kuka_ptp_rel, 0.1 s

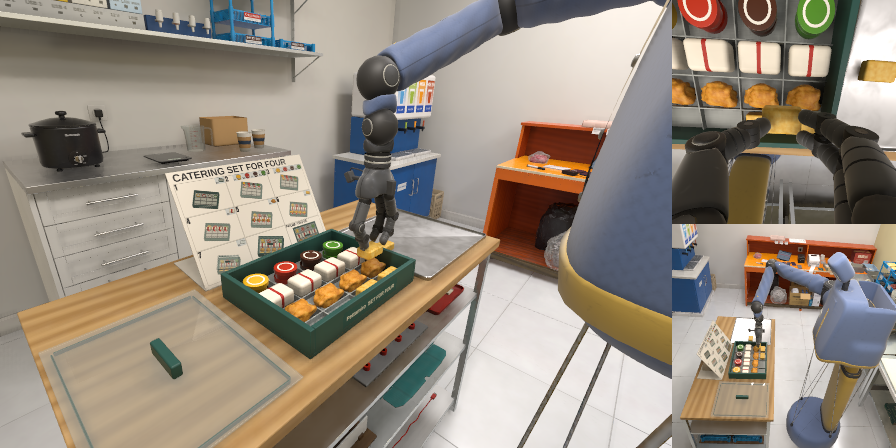R joints 94 40 -119 121 -66 -11 -105, 597 -197 133, 0 -1 -100, 5 -100 1, 35, tips 0 -29 176, 15 28 178, -15 28 177. Torso joints 869. Base. Camera 132 407 471, 65 -66 -37, -71 -71 3

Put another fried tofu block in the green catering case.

PTP_REL {A1 -0.14, A2 -2.51, A3 0.02, A4 0.47, A5 0.12, A6 -0.28, A7 2.91}
GRIP(19.8)
